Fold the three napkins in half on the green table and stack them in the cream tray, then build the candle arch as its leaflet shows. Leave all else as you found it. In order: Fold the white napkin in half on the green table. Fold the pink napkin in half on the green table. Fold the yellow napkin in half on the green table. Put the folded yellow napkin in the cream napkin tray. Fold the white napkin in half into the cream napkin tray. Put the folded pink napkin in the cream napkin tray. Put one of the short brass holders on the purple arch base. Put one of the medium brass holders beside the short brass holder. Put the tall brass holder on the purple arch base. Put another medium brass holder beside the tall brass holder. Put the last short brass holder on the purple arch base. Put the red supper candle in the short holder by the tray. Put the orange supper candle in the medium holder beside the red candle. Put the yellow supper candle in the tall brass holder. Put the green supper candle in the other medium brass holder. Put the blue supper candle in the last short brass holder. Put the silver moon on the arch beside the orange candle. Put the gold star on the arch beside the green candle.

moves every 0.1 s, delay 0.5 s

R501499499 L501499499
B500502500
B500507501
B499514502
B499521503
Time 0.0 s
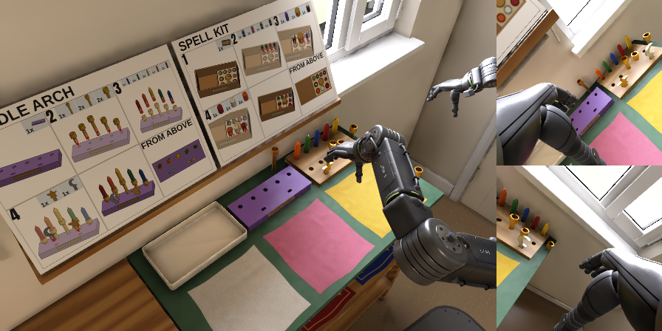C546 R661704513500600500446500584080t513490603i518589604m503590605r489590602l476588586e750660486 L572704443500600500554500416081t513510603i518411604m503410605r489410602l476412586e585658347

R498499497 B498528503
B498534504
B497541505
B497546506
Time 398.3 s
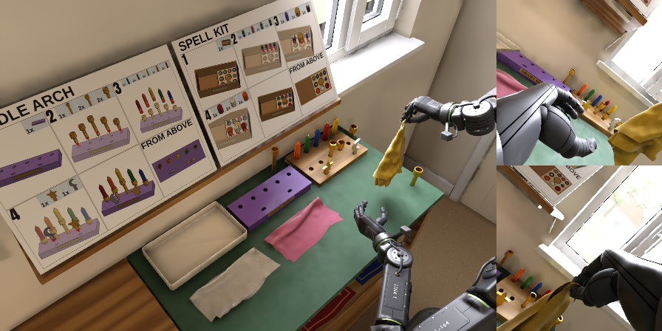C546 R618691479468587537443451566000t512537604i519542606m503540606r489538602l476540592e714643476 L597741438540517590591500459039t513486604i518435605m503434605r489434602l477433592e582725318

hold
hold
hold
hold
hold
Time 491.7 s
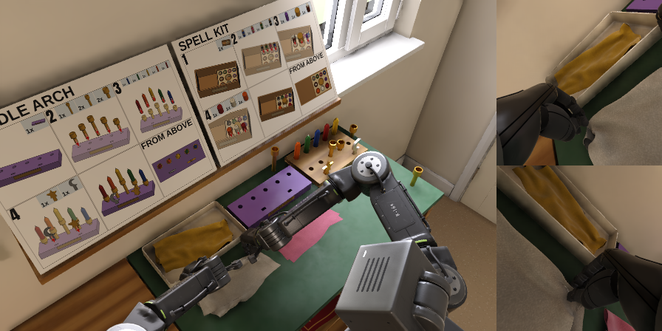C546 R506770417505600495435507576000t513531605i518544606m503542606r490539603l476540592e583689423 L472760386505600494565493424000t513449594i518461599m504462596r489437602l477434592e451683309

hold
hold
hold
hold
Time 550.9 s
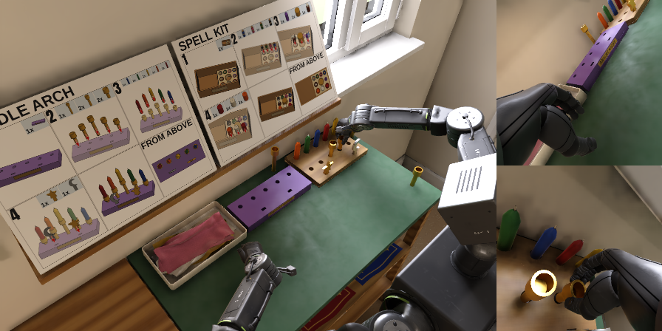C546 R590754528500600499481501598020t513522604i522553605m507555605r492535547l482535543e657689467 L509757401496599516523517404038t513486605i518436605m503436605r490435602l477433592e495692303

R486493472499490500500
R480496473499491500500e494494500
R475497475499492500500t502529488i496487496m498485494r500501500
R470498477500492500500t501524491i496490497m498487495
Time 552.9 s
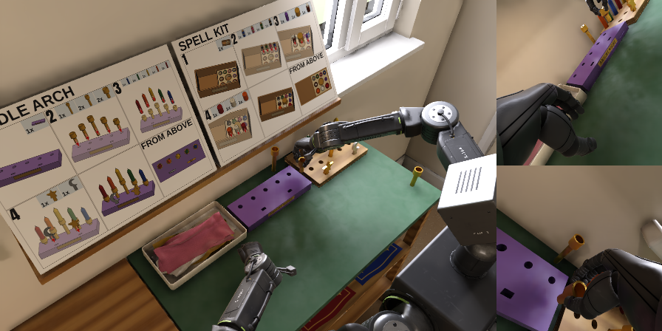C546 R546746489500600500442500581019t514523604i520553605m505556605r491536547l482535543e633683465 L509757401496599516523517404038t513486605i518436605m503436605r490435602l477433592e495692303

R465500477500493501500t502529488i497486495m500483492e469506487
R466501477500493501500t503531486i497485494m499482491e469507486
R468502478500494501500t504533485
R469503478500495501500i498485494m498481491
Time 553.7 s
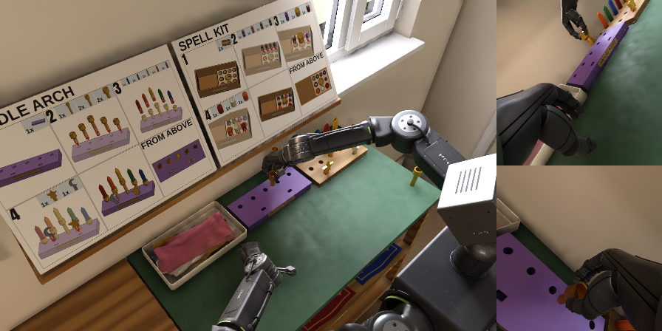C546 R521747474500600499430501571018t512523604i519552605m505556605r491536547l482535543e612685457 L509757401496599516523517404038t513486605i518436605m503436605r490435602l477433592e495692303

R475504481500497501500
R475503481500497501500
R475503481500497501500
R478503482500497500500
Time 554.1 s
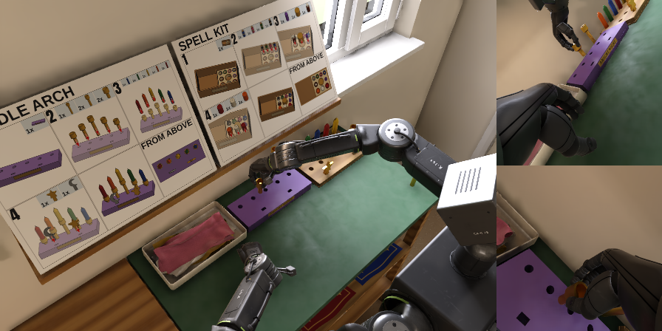C546 R512748467501600500427501568017t512523604i520551605m502556605r491536547l482535543e605688453 L509757401496599516523517404038t513486605i518436605m503436605r490435602l477433592e495692303

R486501488m502480490
hold
hold
hold
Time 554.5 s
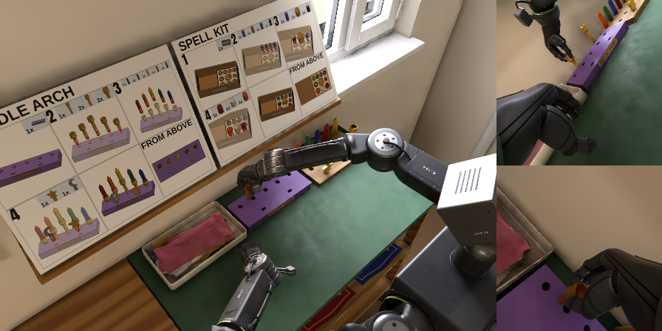C546 R503750461500600499424501565017t512523604i520551605m502556605r491536547l482535543e597691447 L509757401496599516523517404038t513486605i518436605m503436605r490435602l477433592e495692303

hold
hold
hold
R502499500
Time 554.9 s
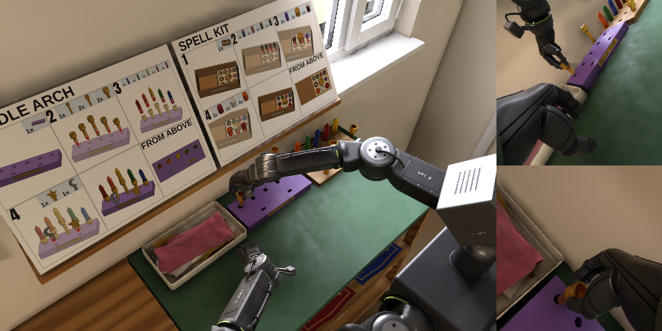C546 R498751457501600499423501563018t512523604i520551605m504556605r491536547l482535543e591694441 L509757401496599516523517404038t513486605i518436605m503436605r490435602l477433592e495692303

R503499501
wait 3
R501500499501500501500
R500502498502500501500
R500503497503500501500e499508499
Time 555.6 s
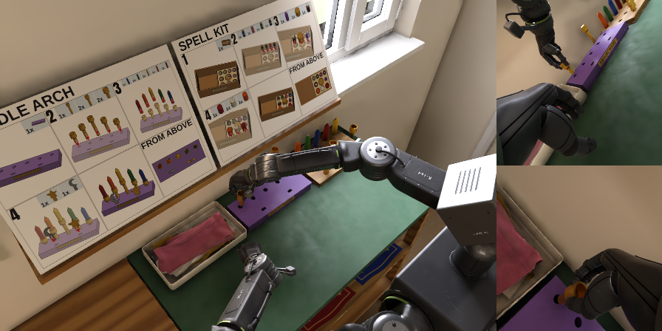C546 R498751457500600499423501563018t512523604i520551605m505556605r491536547l482535543e591694441 L509757401496599516523517404038t513486605i518436605m503436605r490435602l477433592e495692303

R500504497503500501500e498509498
R500503497503500501500e499509499
R500503498503500501500e498509498 Le500501502
R501502498
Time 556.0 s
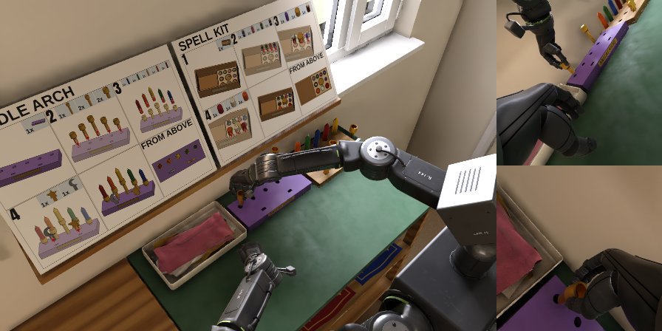C546 R498751458500600500423500563018t512523604i520551605m505556605r491536547l482535543e591694442 L509757401496599516523517404038t513486605i518436605m503436605r490435602l477433592e495692303

Rt505533484
hold
hold
Rt504530487i497488495m500482491
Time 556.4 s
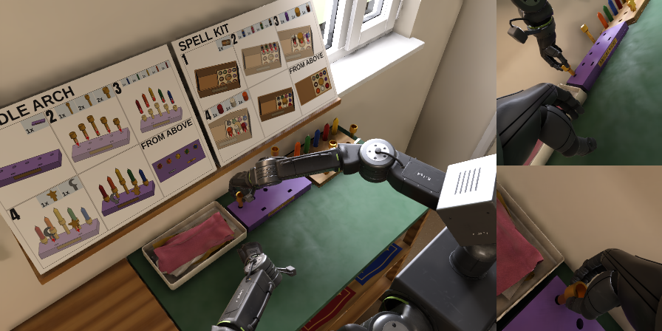C546 R497752457499600503423497563018t512523604i520551605m505556605r491536547l482535543e591696441 L509757401496599516523517404038t513486605i518436605m503436605r490435602l477433592e495692303

R501500500t503523492i498491497m500485493
R501502500
R501503499e500508498
R502504499e500511499
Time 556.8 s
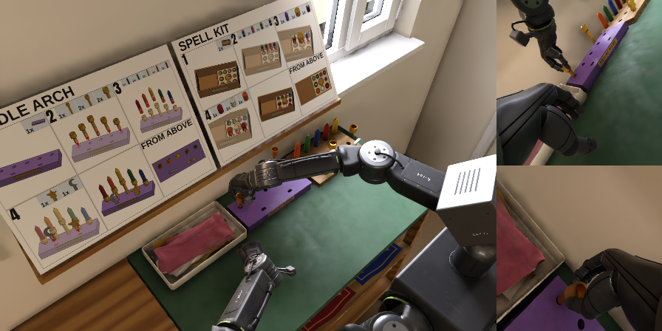C546 R497753457499600505423496563018t512523604i520551605m505556605r491536547l482535543e591697441 L509757401496599516523517404038t513486605i518436605m503436605r490435602l477433592e495692303

R502504500e501511499
R502504500e501512499
R502504500
R502503500
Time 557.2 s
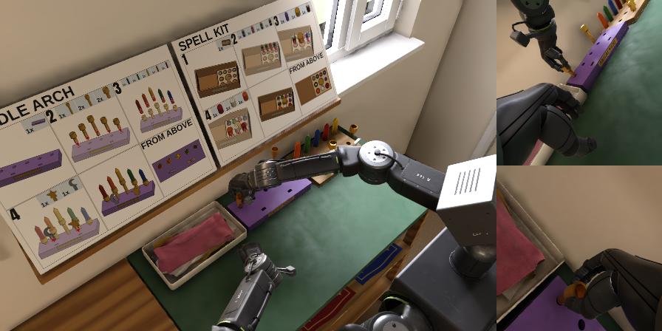C546 R497753457499600505423496563018t513522604i520552605m505556605r491536547l482535543e591697441 L509757401496599516523517404038t513486605i518436605m503436605r490435602l477433592e495692303

R502504499e499509498
R502504499e499510498
R502504499e500511498
R501503500e499509497
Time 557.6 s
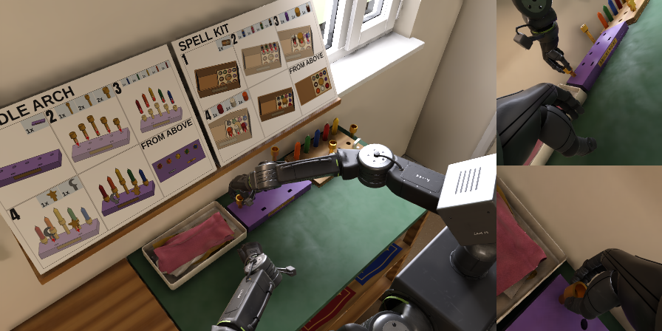C546 R497755457499600505423496563018t513522604i520552605m505556605r491536547l482535543e591700441 L509757401496599516523517404038t513486605i518436605m503436605r490435602l477433592e495692303

R501504500
R502503500
R502504500
R502504500
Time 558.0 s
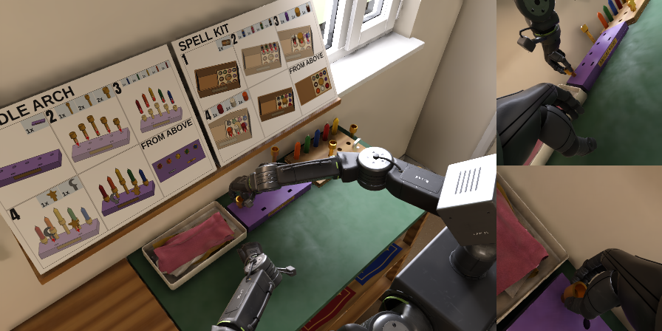C546 R497757457499600505423496563018t513522604i520552605m505556605r491536547l482535543e592704441 L509757401496599516523517404038t513486605i518436605m503436605r490435602l477433592e495692303

R502504499
R502504499
R502505499t502528489i498490496m500484493
R501499500t503531487i498488496m499483492
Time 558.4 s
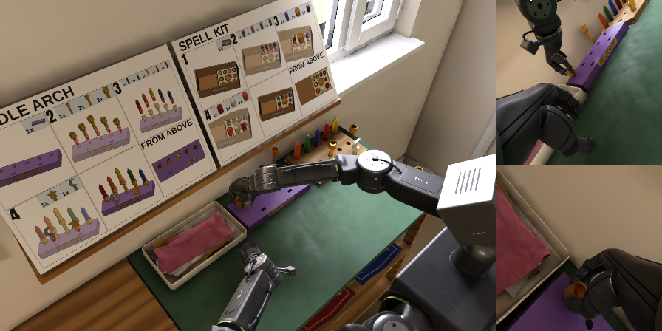C546 R497758457499600505423496563018t513522604i520552605m505556605r491536547l482535543e592706441 L509757401496599516523517404038t513486605i518436605m503436605r490435602l477433592e495692303

Rt503532485i498487495m499482491
hold
R502499500i497487495
Rt503531486
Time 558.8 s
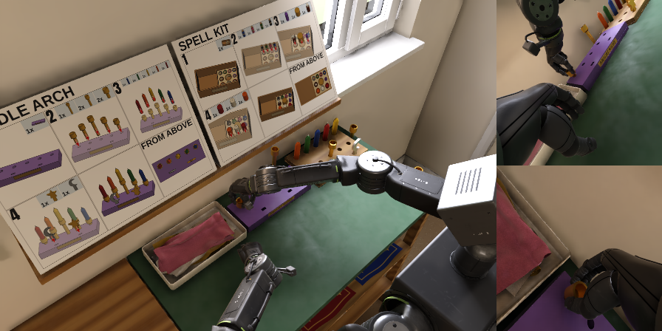C546 R497759457499600505423496563018t513522604i520552605m505556605r491536547l482535543e591706441 L509757401496599516523517404038t513486605i518436605m503436605r490435602l477433592e495692303

hold
R502500500t503528488i498489496m499483492
R502502500t502523491i498491497m499485494
R502504500
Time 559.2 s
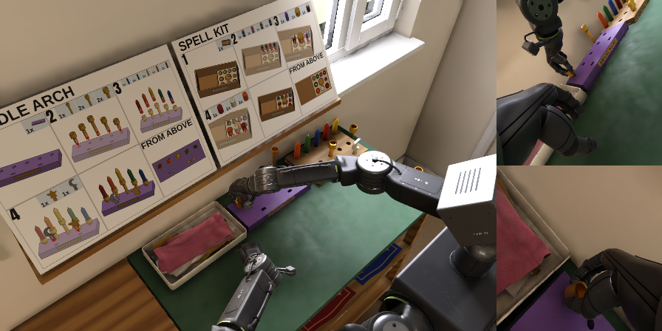C546 R497759457499600505423496563018t513523604i521551605m506556605r491536547l482535543e591706441 L509757401496599516523517404038t513486605i518436605m503436605r490435602l477433592e495692303

R502505500t503526490m498485493
Rt503529488i498489496m499483492
R502505500t504532486i498487495m499481491
Rt504533485i498486495
R502506500
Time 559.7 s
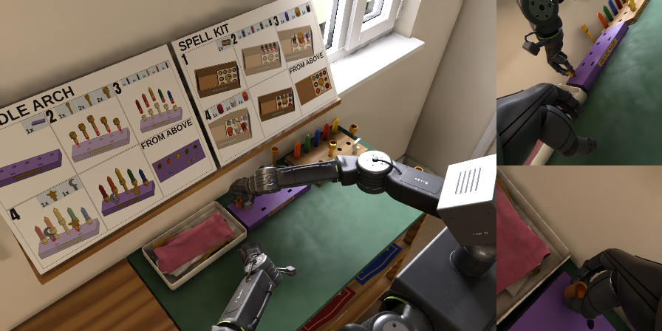C546 R497759457499600505423496563018t513522604i519552605m506556605r491536547l482535543e592706441 L509757401496599516523517404038t513486605i518436605m503436605r490435602l477433592e495692303

hold
hold
hold
hold
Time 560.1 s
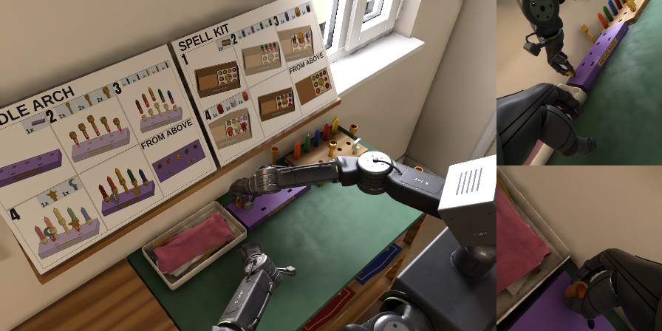C546 R497759457498600505423496563018t513523604i519552605m506556604r491536547l482535543e591706441 L509757400496599516523517404038t513486605i518436605m503436605r490435602l477433592e495692303

hold
R502504500
hold
R502503500
R502502500
R502501500
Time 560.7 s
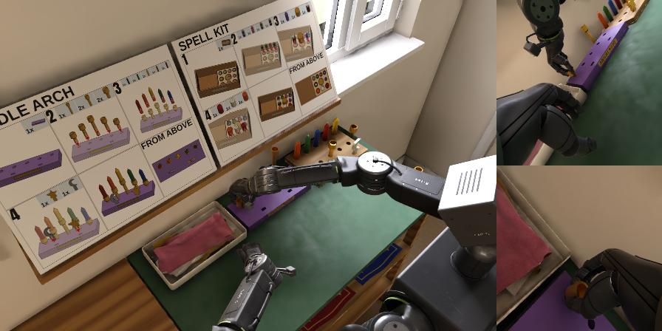C546 R497759457498600505423496563018t513523604i519551605m505556604r491536547l482535543e591707441 L509757400496599516523517404038t513486605i518436605m503436605r490435602l477433592e495692303

hold
R502500500
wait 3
R502499499
hold
R502498500
R502497500
R502496500t502530487i499489495m499482491
Rt501523491i499492497m500485493
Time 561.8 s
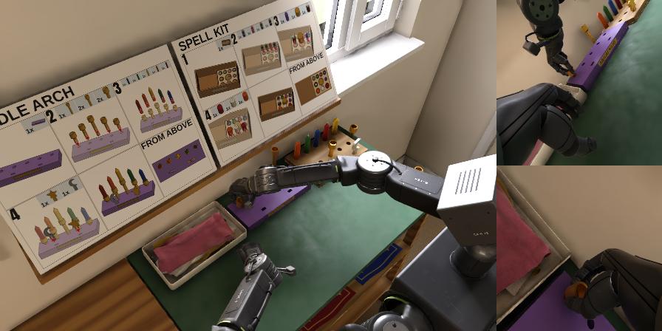C546 R497759457499600505423496563018t513523604i519551605m505556605r491536547l482535543e592706441 L509757401496599516523517404038t513486605i518436605m503436605r490435602l477433592e495692303

R501496499
hold
hold
hold
R502499500
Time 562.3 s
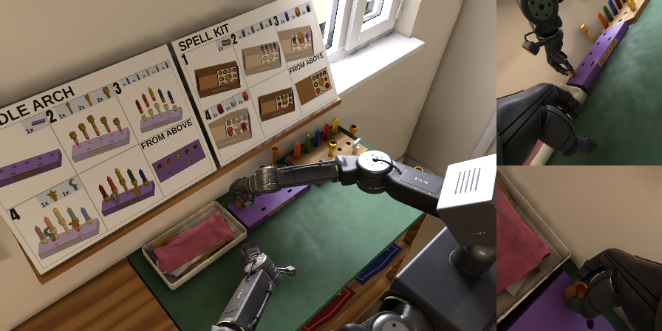C546 R497758457499600505423496563018t513523604i519551605m504556605r491536547l482535543e592706441 L509757401496599516523517404038t513486605i518436605m503436605r490435602l477433592e495692303

hold
hold
R502500500t501527489i499491497m499484492
R502503500t502528489i499490497
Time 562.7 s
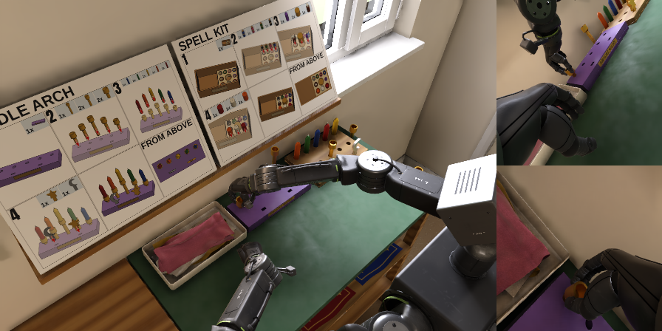C546 R497758457499600505423496563018t513523604i519552605m506556605r491536547l482535543e592706441 L509757401496599516523517404038t513486605i518436605m503436605r490435602l477433592e495692303

R502506500m498483492
R502508500
R502508500
R502509500t504530487i498490496m499481491
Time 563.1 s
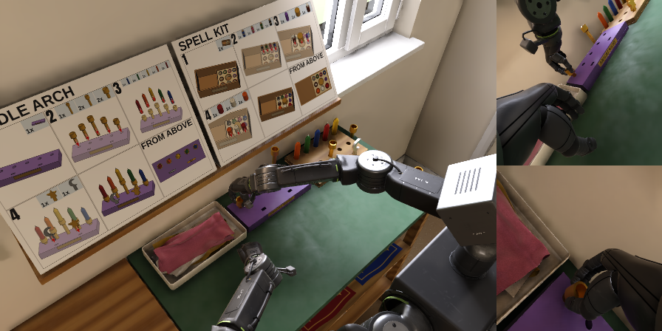C546 R497758457499600505423496563018t513523604i519552605m506556605r491536547l482535543e592706441 L509757401496599516523517404038t513486605i518436605m503436605r490435602l477433592e495692303

R501510500t504533484i497488495m500479490
R501510500t505536481i497486494m500477488
R502510500t505537480m502476488
R502510501
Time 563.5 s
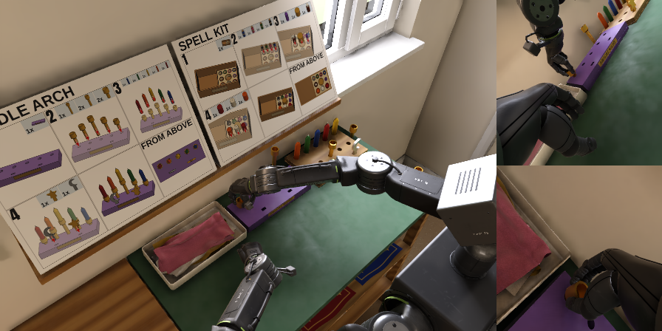C546 R497759457499600505423496563018t512523604i520551605m505556604r491536547l482535543e592707441 L509756401496599516523517404038t513486605i518436605m503436605r490435602l477433592e495692303

R502510501m499477488
R502510501t505537480i498484492m500479491
R502511501
hold
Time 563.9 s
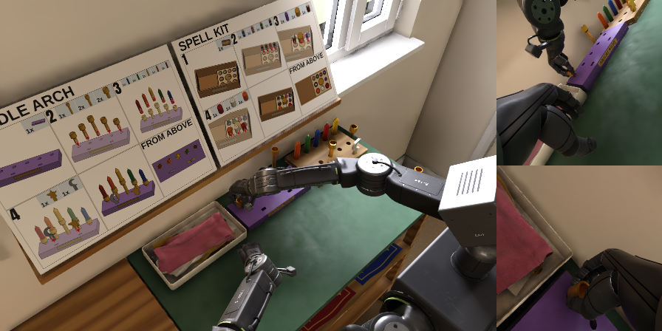C546 R497760457498600505423496563016t512524603i519550604m505556604r491536547l482535543e591707440 L509756400496599516523517404038t513486605i518436605m503436605r490435602l477433592e495692303

R502512501i495489495
hold
hold
Rt501528484i497490495m500474488
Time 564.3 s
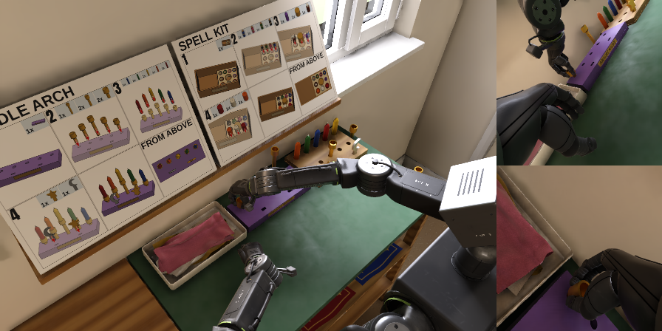C546 R497760457498600505423495563014t513525603i522547603m504557604r491536547l482535543e591708440 L509756400496599516523517404038t513486605i518436605m503436605r490435602l477433592e495692303

R504500501t502519489i497485494m499487495
Rt502519488
Rt503521487i497483493m499488494
Rt503522486i496481492m498488493
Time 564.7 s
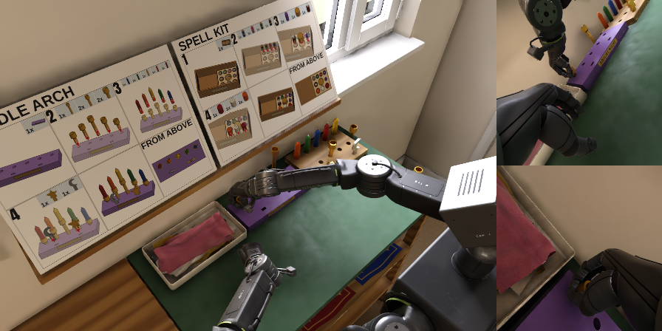C546 R496763456499600505423496563000t516542597i519545602m505546601r491536547l482535543e591709439 L508757400496599516523517404038t513486605i518436605m503436605r490435602l477433592e495692303

Rt502523485i496481491m498487492
Rt503524484i495480491m498486492
Rt503521486i495482491m499487492
R502501500t503518489i496484493m499489494
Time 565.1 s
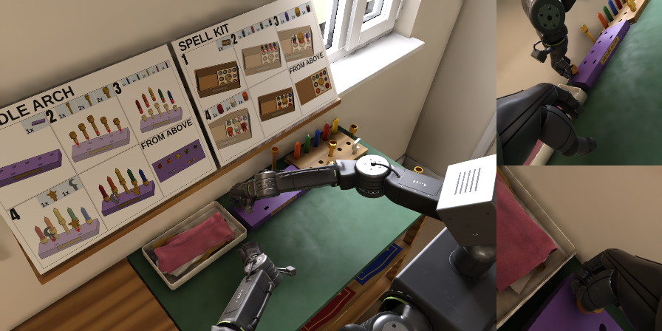C546 R496763457499600505423496563000t516543598i519545603m506542602r491536547l482535543e591709440 L509756401496599516523517404038t513486605i518436605m503436605r490435602l477433592e495692303

R501501499t502516491i496485493
R499500498t502514492i496487494m499491495
R497499497t502514493i496488495
R495497496t501509496i498491496m499496497r500500501l500500501
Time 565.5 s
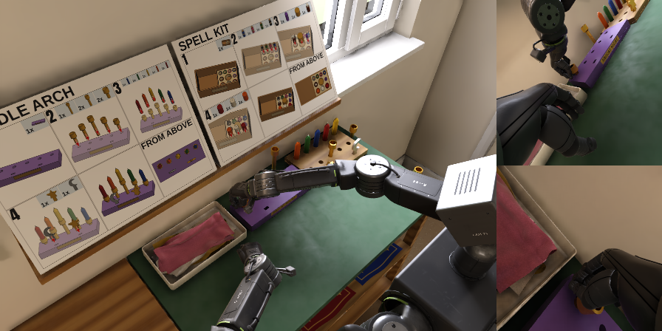C546 R496763456498600505423496563000t514544599i520544604m505541603r491536547l482535543e591709440 L509757400496599516523517404038t513486605i518436605m503436605r490435602l477433592e495692303

R494494495t501498501i501496498m500503500r500498505l501498504
R495491495t500488504i504503500m501510503r500499505l501497505
R498487496m501509503r500499507l501498505
R500486498t499486504i501505500m501510503r500499504
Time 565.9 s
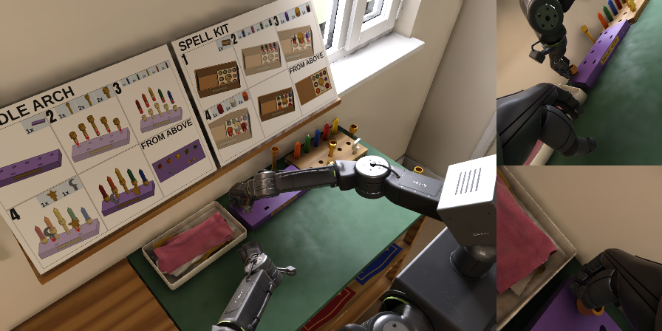C546 R496763456499600505423496563000t513542600i517544605m505540603r491536547l482535543e590709438 L509757401496599516523517404038t513486605i518436605m503436605r490435602l477433592e495692303

R501486499t499494501i501502500m500503501l500500502
R502485500499501500500t500492500i500506500m500506500r500500501
R504483500498502499500t500498500i500502500m500501500l500500501
R505482501496503499500t500494500i500506500m500506500
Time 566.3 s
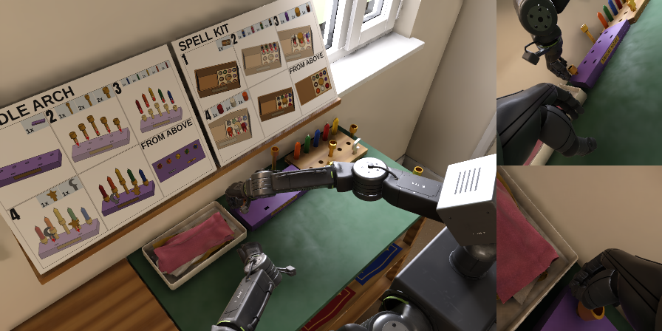C546 R493761455499600505423496563000t514538602i519547606m505545604r492535552l482533547e588708436 L509757401496599516523517404038t513486605i518436605m503436605r490435602l477433592e495692303

R506482501496503499500t500498500i500502500m500502500
R507484502497503499500t500493500i500507500m500507500
R508486503499503500500t500499500i500501500m500501500
R509488504499503500500t500494500i500506500m500506500
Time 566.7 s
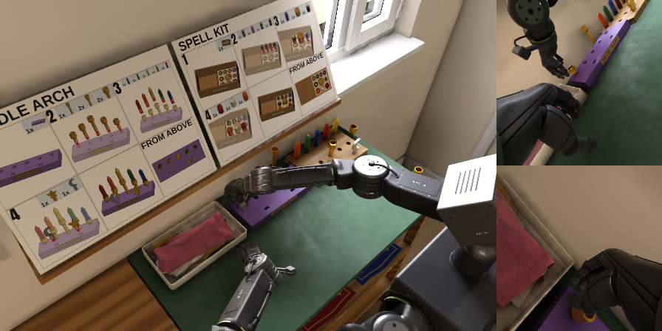C546 R493756455499600504423497564014t513526604i520552606m505553605r492534555l482533550e588706436 L509757401496599516523517404038t513486605i518436605m503436605r490435602l477433592e495692303

R509490504500503500500t500493500i500507500m500507500
R508493503t500493500
hold
hold
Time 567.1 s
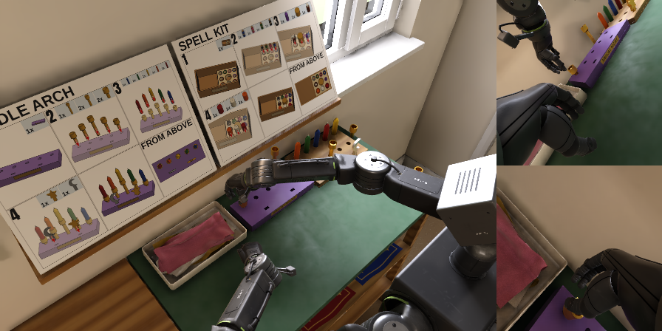C546 R495751455500600500425500566024t513521605i520558606m505558606r492534555l482533550e589703438 L509757401496599516523517404038t513486605i518436605m503436605r490435602l477433592e495692303

hold
hold
Rt500504500i500496500m500496500
R503501501t500505499i500497499m500497499
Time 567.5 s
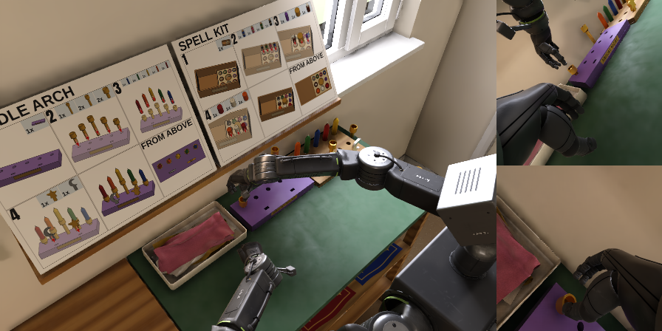C546 R497748456500600500427500569037t512514605i520565606m505565606r492534555l482533550e590702440 L509757401496599516523517404038t513486605i518436605m503436605r490435602l477433592e495692303

R504503502t500502500i500498500m500498500
R505504503t500502500i500498500m500498500
R505505504t500506499i500497499m500497499
R505505504t500501500i500497500m500497500
R505505503t500503500i500496500m500495500
R505505503499500500500t500502501
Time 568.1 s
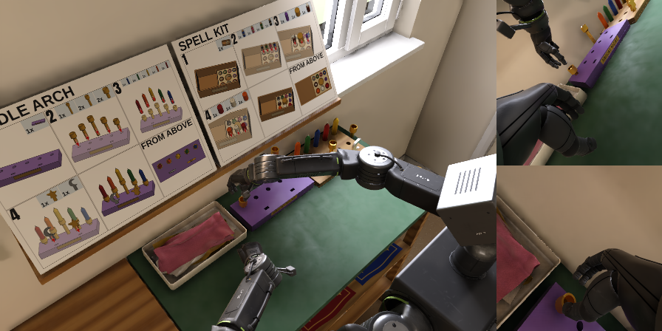C546 R497748456500600500427500569032t513517604i520562605m505562605r492534555l482533550e591702441 L509757401496599516523517404038t513486605i518436605m503436605r490435602l477433592e495692303

R505505503t500503500i500495500m500495500
R505505503t500504500i500496500m500495500
R504504502t500504500i500496500
R503504501t500504500i500497500
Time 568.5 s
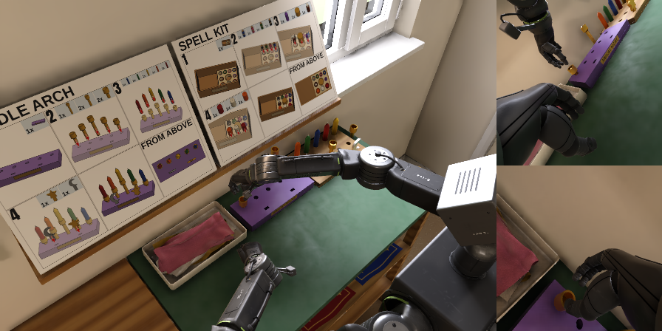C546 R498750458500600500427500569026t513520604i520559605m505560605r492534555l482533550e592703442 L509757401496599516523517404038t513486605i518436605m503436605r490435602l477433592e495692303

R502504500t500503499m500498499
R502504500t500499500i500499500m500500501
R502503499t500503499i500498499m500498499
Rt501510497i499495498m500495498r500500498l500500498
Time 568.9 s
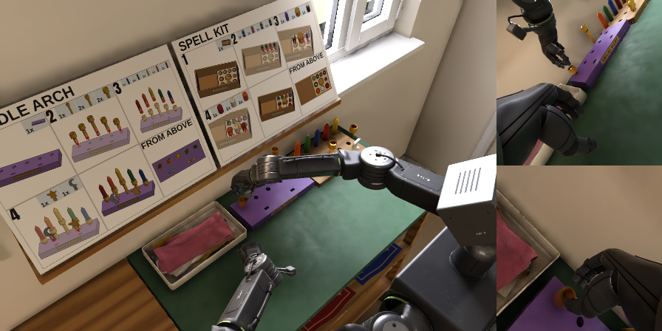C546 R500752459501600499427501569017t513524604i520554605m505553605r492534555l482533550e593704443 L509757401496599516523517404038t513486605i518436605m503436605r490435602l477433592e495692303

Rt502516495i499493498m500492497l501500498
Rt501512496m500495498r500500497l501500498
Rt499492503i501505502m500505502r500500502l500500501
Rr500500502
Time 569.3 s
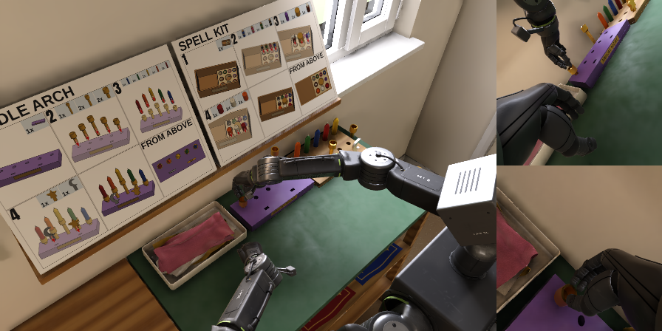C546 R500753459501600500427501569012t513526604i520552605m505551605r492534555l482533550e593705443 L509757401496599516523517404038t513486605i518436605m503436605r490435602l477433592e495692303

R502502499
R503505498l500500501
R504508498m500501500
R504511498t500499500
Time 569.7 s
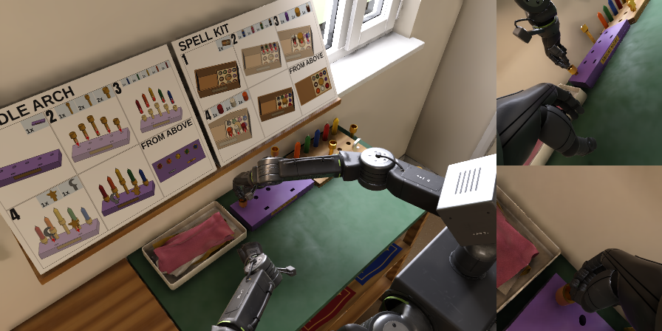C546 R500754459501600500427501569000t514538601i519546604m505545603r492534553l483533548e593705443 L509757401496599516523517404038t513486605i518436605m503436605r490435602l477433592e495692303

R503512499
R502512499500500500500m500502502
R502511499
R503511499
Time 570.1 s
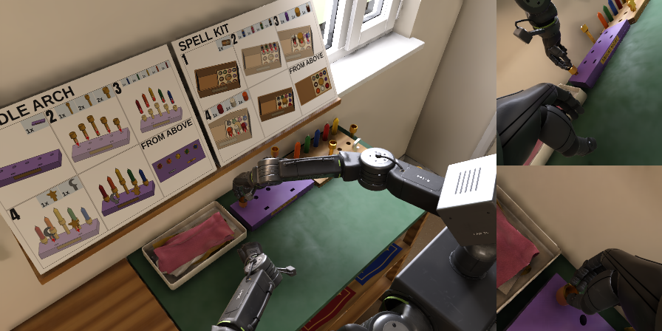C546 R500754459500600500427501569011t513528604i520552605m505551605r492534555l482533550e593705443 L509757401496599516523517404038t513486605i518436605m503436605r490435602l477433592e495692303

Rt500498501m500504503
Rt501504499i499498499m500501501
R502512499t501509498i499495499m500498500r500500498l500500498
Rt501512496i499494498m500497499l501500498
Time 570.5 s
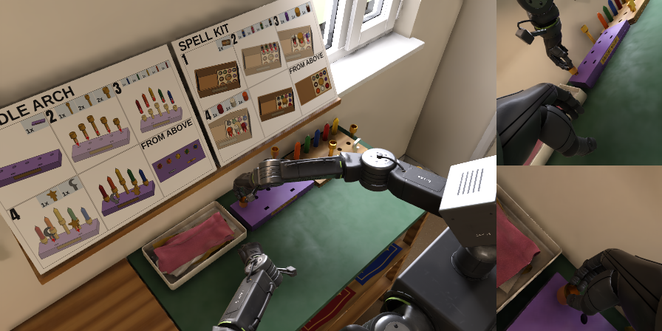C546 R500755458499600500427499569011t513527604i520552605m505551604r492534555l482533550e594706443 L509756400496599516523517404038t513486605i518436605m503436605r490435602l477433592e495692303

R502511499t502514496i499492498m500495499r500500497
Rt502513496l501501498
Rm500496499r500500498
Rt501512496i499493498r500500498l500500498
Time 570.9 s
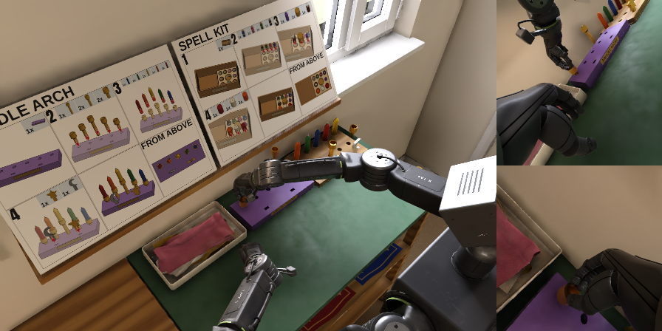C546 R500755458499600501427499569011t512528604i520553605m505551604r492534555l482533550e594706443 L509757400496599516523517404038t513486605i518436605m503436605r490435602l477433592e495692303

Rt501510496r500500498l500500498
Rt501510497i499494499m499497500r500500498
Rr500500498l500500498
Rt502513496i499493498m500496499r500501498l500501498
Rm500496499
Rt502511496r500501499
R502510500t501511497r500501499l500501499
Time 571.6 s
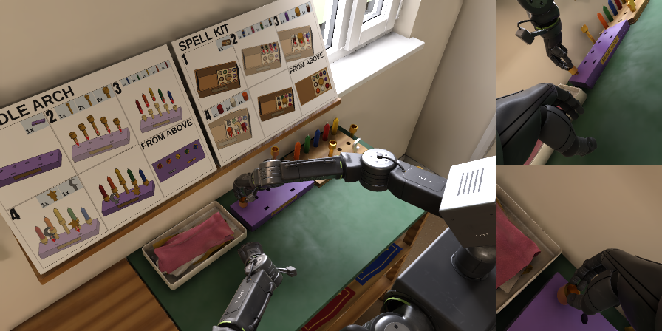C546 R500755458499600501427499569011t512528604i520553605m505551603r492534550l482533545e594706443 L509756400496599516523517404038t513486605i518436605m503436605r490435602l477433592e495692303

R502506500
R502501500t502512496
R502496500r499501499
R504491502
R512489507499502501500t501506498i499495499m500501501r500500501l501499502
R521487513498503501500t501497500i499499499m500506502r500499503l501498504
R527489517497504502500t500490502i500504500m500508502r500498507l501498506
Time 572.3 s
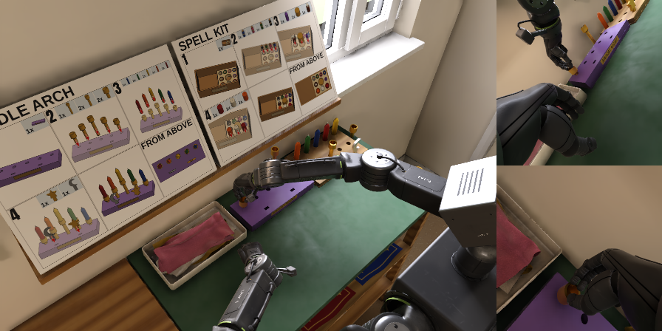C546 R500755458499600500427499569011t512528604i520553605m505551604r492535547l482535543e594706443 L509757400496599516523517404038t513486605i518436605m503436605r490435602l477433592e495692303

R529491519497505502500i500506501r500498506l500499505
R530493520497505502500t500493501i500505501m500505501r500499504
R530494520497505502500t500496500i500504500e528497520
R532495522497505502500t500497500m500503500r500500501l500500501
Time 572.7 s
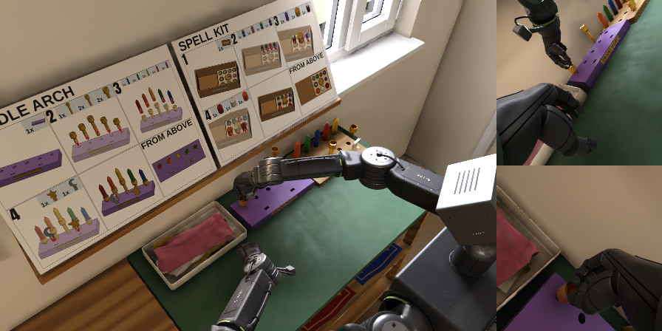C546 R501753459500600500428500569004t513533603i520551605m505548603r491536547l482535543e595705445 L508757401496599516523517404038t513486605i518436605m503436605r490435602l477433592e495692303

R533496523497505502500t500497500i500503500r500500501
R535497525498505502500m500502500
R536498526498506503500t500497500i500503500m500503500
R538498527498506503500m500502500
